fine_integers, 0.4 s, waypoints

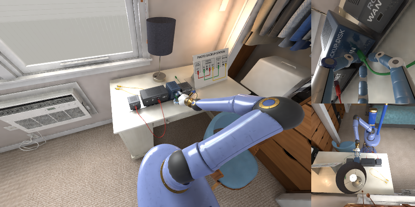R 517 -234 53, 83 2 -56, -56 -2 -83, 25, tips 0 -21 147, 18 10 147, -18 10 147. Base. Camera 14 125 655, 63 -22 -75, -33 -95 0
51710,-23362,5341,-16526,16040,-8642,2519,0,-2059,14689,1812,1046,14670,-1753,1018,14667,0,0,0

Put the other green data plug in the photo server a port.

49537,-24158,10429,-16282,16392,-8824,2667,0,-2080,14690,1864,1116,14633,-1799,1035,14692,-4,-1,-1
